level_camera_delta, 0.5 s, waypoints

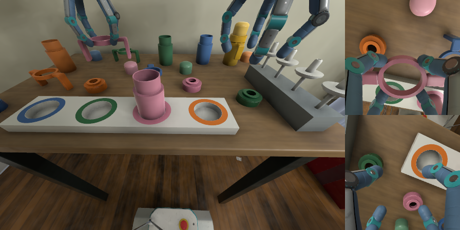R 140 58 220, 0 100 0, -92 0 38, 70, tips 0 -42 123, 41 0 123, 0 42 123, -42 0 123. L -173 67 338, 0 100 1, 52 -1 86, 56, tips 0 34 123, 35 0 123, 0 -35 123, -35 0 123. Base. Camera 1003, 0 71 71, 100 0 0

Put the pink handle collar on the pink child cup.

R653501521500534499501t500500500i501500500m500500500r500500500 L620492364499458499485t500487496i481500494m500520494r519500494
